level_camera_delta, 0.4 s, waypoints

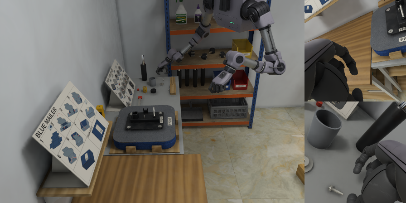R 14 1092 2234, 0 100 0, -100 0 6, 22, tips 15 21 108, 23 72 110, 5 44 74, -11 40 66, -27 37 60. L 323 805 1355, 0 100 0, 90 0 44, 13, tips 16 -27 108, 23 -66 109, 5 -44 74, -11 -40 66, -27 -38 59. Base. Camera 1143, -4 52 85, 100 7 0

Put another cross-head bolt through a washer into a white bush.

R500527495500502500493t500504500i499495500m500500500r500500501l500500500 L500500500500500500500t500499500i500500500m500500500r500500500l500500500 B500500500
